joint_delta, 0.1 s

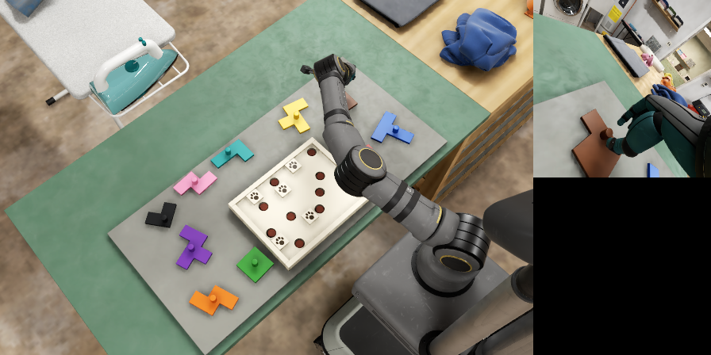R joints -23 71 -69 68 35 53 54, 592 -202 64, 0 0 -100, 17 -99 0, 15, tips 13 20 104, 13 59 106, 5 37 62. Torso joints 563. Base. Camera 4 559 1323, 36 -29 -89, -67 -75 -3

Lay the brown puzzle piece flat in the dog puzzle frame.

R510509506491504492502501t500499500i500501500m500500500 B500500500
